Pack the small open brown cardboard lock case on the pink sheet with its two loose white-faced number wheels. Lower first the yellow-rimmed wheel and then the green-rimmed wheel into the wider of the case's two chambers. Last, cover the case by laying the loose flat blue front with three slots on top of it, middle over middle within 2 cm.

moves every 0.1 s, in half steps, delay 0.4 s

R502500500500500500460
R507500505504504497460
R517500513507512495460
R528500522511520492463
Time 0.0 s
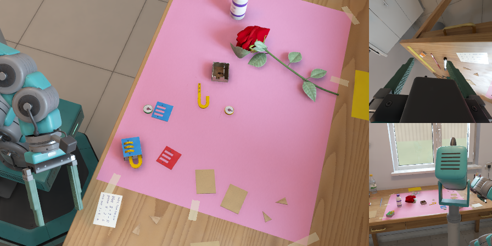C562 R445757330518563425573542553080e373710391

R538498530512524488500
R543500535514526485500
R543500535514528487500
R543498535516530487500
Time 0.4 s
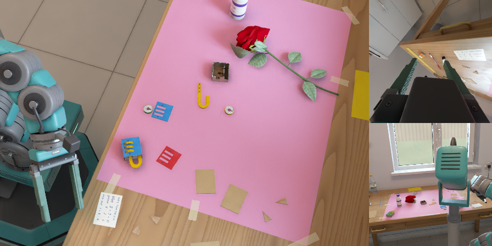C562 R448757332515566426578538550061e376708391

R543500537516530485500
R543500537516530485500
R543500537516530485500
R545498537516530485500
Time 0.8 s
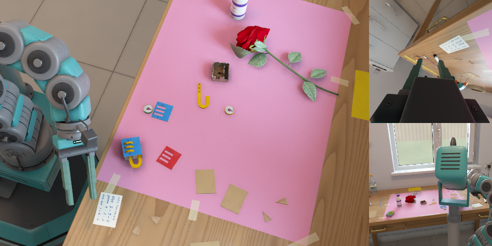C562 R456756340508573432590524536038e390702395

R543500537516528485500
R543500537516528485500
R541500538516528485500
R545500537516530485500
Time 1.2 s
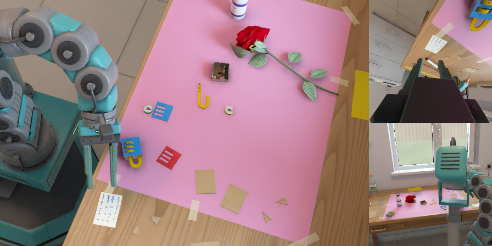C562 R466756348501580440598510515038e404698398

R545502537516530485500
R545500535516530485500
R543502537516528485500
R545502537516528485500
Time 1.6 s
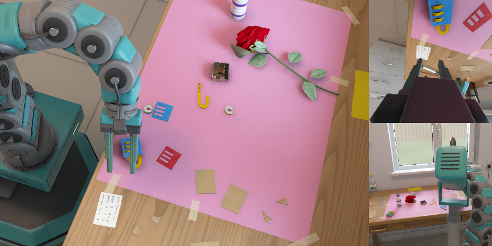C562 R476756357498587451600498494038e416696400

R545504537516530485500
R545504537516530485500
R543502537516528485500
R543504537516528485500
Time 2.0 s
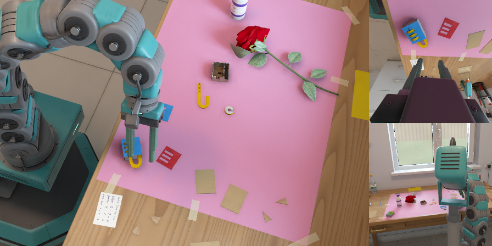C562 R486756366498592462595489470038e427696402

R545504539516530485500
R545504539518530485500
R545504537517528483500
R545504537515528483500
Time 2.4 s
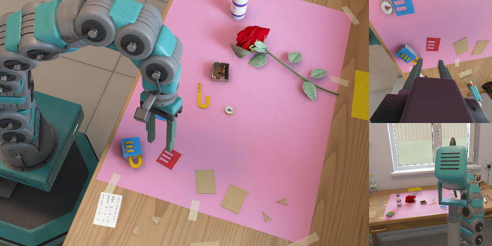C562 R497757374501596473584485448038e436696402

R545504537516530485500
R547504537516530485500
R547506537515528483500
R545504537517528483500
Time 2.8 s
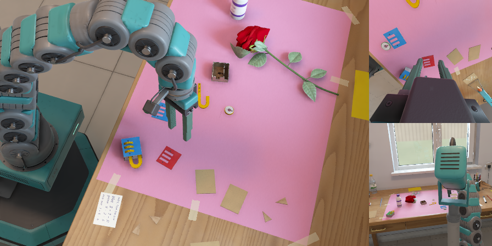C562 R507758383508598484568484429038e443698402

R545502537517528483500
R545504537516530485500
R547504537516530485500
R544502533515526483500
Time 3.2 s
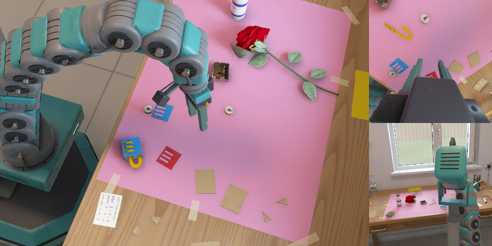C562 R518760392516599493548486413038e448700402

R537502528516524485500
R530500523512520488500
R523500518508516490500
R514498512507510493500
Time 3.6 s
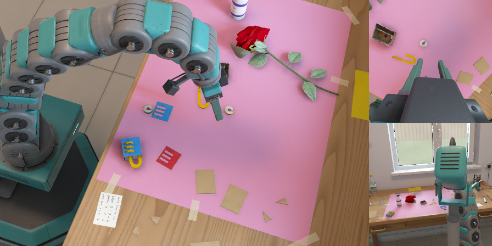C562 R529761400526597500526493404038e451701403

hold
hold
hold
hold
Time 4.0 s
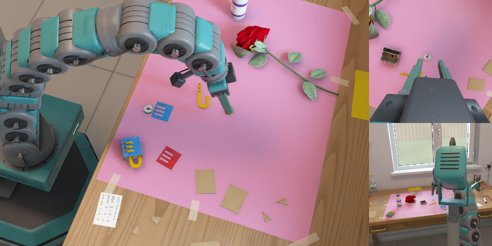C562 R536762405533594504512500401038e452702404

hold
R495498497
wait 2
R500502500500500500497
R503518504500500500497
